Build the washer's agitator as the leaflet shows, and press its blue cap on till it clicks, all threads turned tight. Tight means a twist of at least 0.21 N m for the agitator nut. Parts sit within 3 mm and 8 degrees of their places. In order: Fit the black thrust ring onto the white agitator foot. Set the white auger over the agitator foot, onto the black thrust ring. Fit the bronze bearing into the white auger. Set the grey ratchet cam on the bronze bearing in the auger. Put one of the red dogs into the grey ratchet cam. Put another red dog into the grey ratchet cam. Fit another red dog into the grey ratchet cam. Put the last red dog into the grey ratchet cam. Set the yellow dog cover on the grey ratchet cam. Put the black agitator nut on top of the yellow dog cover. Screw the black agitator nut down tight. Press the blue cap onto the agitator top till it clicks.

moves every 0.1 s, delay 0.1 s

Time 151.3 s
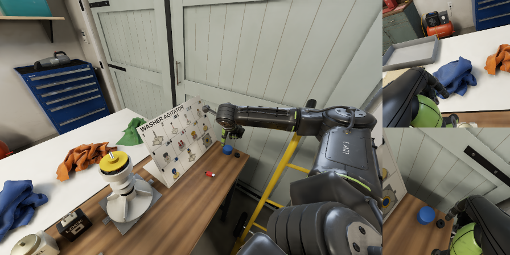C536 R547616385496600502570501571037t515511624i515582626m506543574r491541566l479539559e597554326 L381586288510594532595500469018t515477624i515430626m506457574r490459566l478461560e378548191 E463535

R536533517499515497500
R531533515499514498500
R525532511499512499500
R518525507499508499500
R511518504500505499500
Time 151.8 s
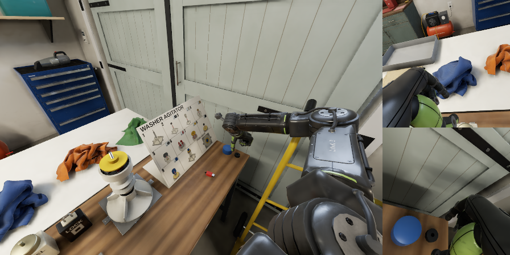C536 R564634393500600500586501552037t515511624i515582626m506543574r491541566l479539559e593556329 L381587288510594532595500469018t515477624i515430626m506457574r490459566l478461560e378548191 E463535

R505509501
R501503499
R500499499500500500500
hold
R499498499
hold
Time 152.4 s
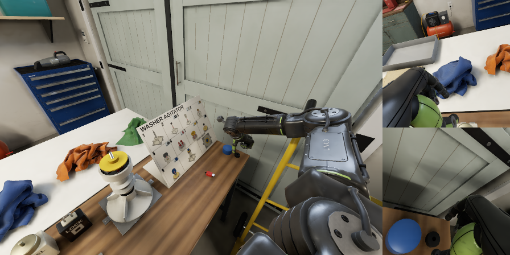C536 R566638394500600499587500549037t515511624i515582626m506543574r491541566l479539559e591557330 L381586288510594532595500469018t515477624i515430626m506457574r490459566l478461560e378548191 E463535

hold
R498498498
R497498498
hold
hold
R501500499t500501500i500499500
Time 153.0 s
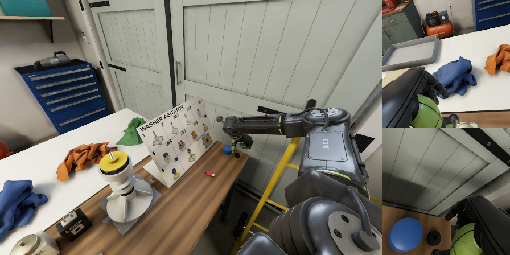C536 R566638394500600500587500549037t515511624i515582626m506543574r491541566l479539559e591557330 L381587288510594532595500469018t515477624i515430626m506457574r490459566l478461560e378548191 E463535

R501504498t500505500i500495500
R501509498e499506501 Le500500501
R500515498t500504500i500495500e496508502
R501520498t500504500i500494500e494507504
R500517499t500504500e494505504
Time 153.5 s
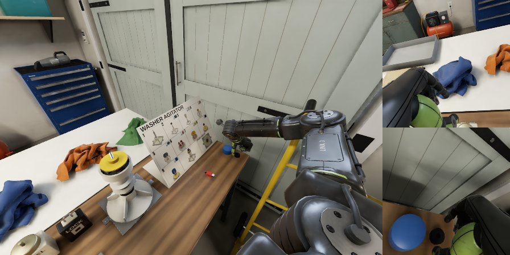C536 R566644394500600499587500549029t515516624i515577626m506543574r491541566l479539559e590559331 L381587288510594532595500469018t515477624i515430626m506457574r490459566l478461560e378549191 E463535

R500511499t500504500i500494500
Rt500504500i500494500
R500500498t500504500i500494500
Rt500504500i500493500
Rt500505500i500493500
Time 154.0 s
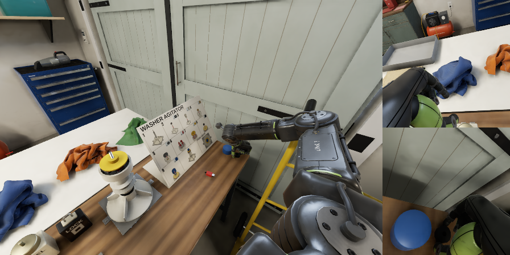C536 R566648394501600500587500549020t515522624i515569626m506543574r491541566l479539559e588561332 L381586288510594532595500469018t515477624i515430626m506457574r490459566l478461560e378548191 E463535

Rt500505500i501492499
Rt500505500i501491499
Rt500502500i501494499
R499500499t500507498i501489497m500500499r500500499l500500499
R499495499500499501500t501513496i502484495m500500497r500500497l501500497
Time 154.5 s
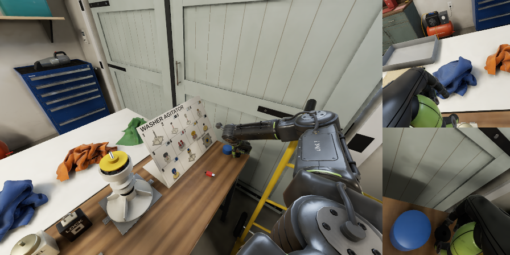C536 R566648394501600500587499549014t515525625i515565626m506543574r491541566l479539559e588561332 L381586288510594532595500469018t515477624i515430626m506457574r490459566l478461560e378548191 E463535

R499487498500497501500t502516496i503484495
R496475496500493500500m500500497r499500497l501501497
R491466494500489500500t502516496m500500497r499500497l501501497
R483459491500483500500m500500497r500500497
R475457487500478500500m500500497r500500497l500500498
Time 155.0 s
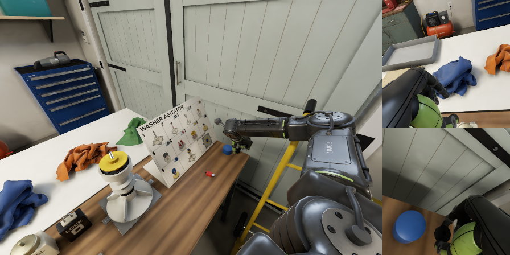C536 R563637392500600500580500560013t515526624i516564626m507544569r490541561l479540555e593559328 L381586288510594532595500469018t515477624i515430626m506457574r490459566l478461560e378548191 E463535

R468459483500475500500
R463463481500474500500m500500497r500501497l500500498
R460465480500474500500
R459467480500474500500m500500497l500501499
R458469479500474500500
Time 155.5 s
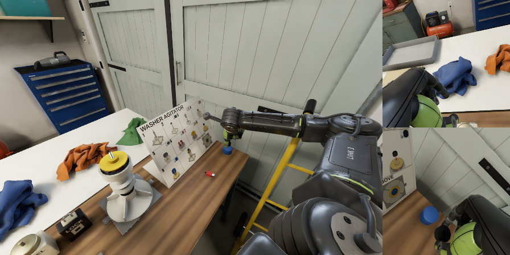C536 R547618385500600500549500587013t515526624i516564626m507544565r490541557l479540552e600558323 L381586288510594532595500469018t515477624i515430626m506457574r490459566l478461560e378548191 E463535

R457471478500473500500t503515496i501485495m500501498r499501499l500501499
R456473477500473501500
R455475477499474501500e490491508
R454477477499474500500e486488512
R453478477500474500500e484487513
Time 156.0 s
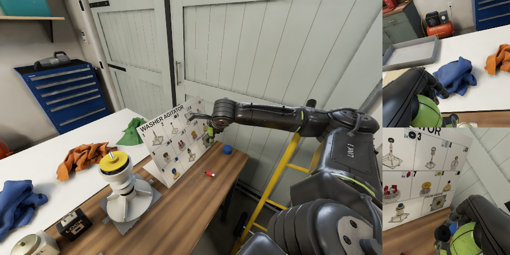C536 R521603372500600500497500600014t516526624i515564626m507545563r490542556l478541551e597555325 L381587288510594532595500469018t515477624i515430626m506457574r490459566l478461560e378549191 E463535

R453481476500474501500e482488513
R453481475500473501500
R453481476500473500500
R453482476500474500500
R453482476499474501500
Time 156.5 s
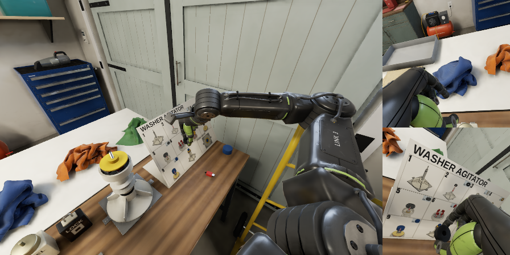C536 R496593360501600500450500586014t516526624i515564626m507545563r490542556l478541551e587548333 L381586288510594532595500469018t515477624i515430626m506457574r490459566l478461560e378548191 E463535

R453482476499474501500e470485513
R453482477500474501500e467483512
R453482476500474501500
R453482476500474500500
R453483476500474500500
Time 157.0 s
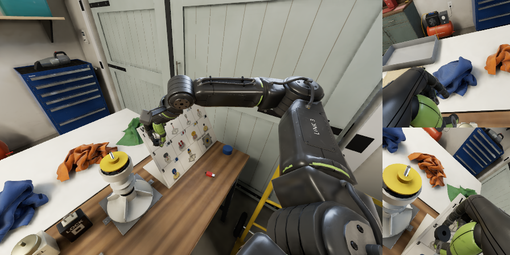C536 R470584347501600499415501553014t516526624i515564626m507545563r490542556l478541551e570541340 L381587288510594532595500469018t515477624i515430626m506457574r490459566l478461560e378549191 E463535

R453484476500474501500
R454485477500474501500e457494505
R459489479500477501500e459494502
R466493482500482501500
R477497487500488501500
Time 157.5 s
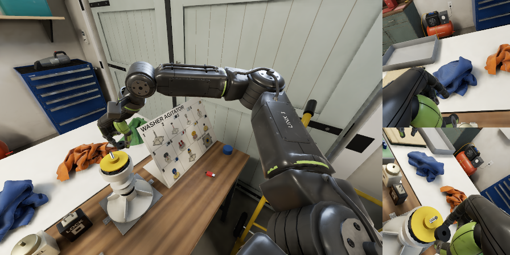C536 R446577335501600499400501510014t516526624i515564626m507545563r490542556l478541551e548536343 L381587288510594532595500469018t515477624i515430626m506457574r490459566l478461560e379548191 E463535

R486499492500493501500t500515496r500501499l500501500
R495500496
R500499499
hold
hold
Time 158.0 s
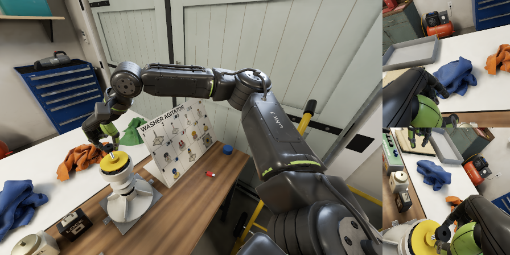C536 R441577332500600499400500501013t515526624i515564626m507545563r490543556l478542551e540537343 L381587288510594532595500469018t515477624i515430626m506457574r490459566l478461560e379548191 E463535

hold
hold
R503500501
R504500501
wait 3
R500499499
R499499499500500499500
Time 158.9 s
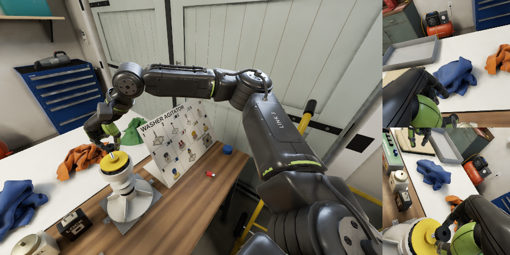C536 R441577333500600499400500501013t515526624i515564626m507545563r490543556l478542551e541537343 L381587288510594532595500469018t515477624i515430626m506457574r490459566l478461560e379549191 E463535

R499500499
R499501499
R499503499
R500504499
R501505499t502515496i502485496
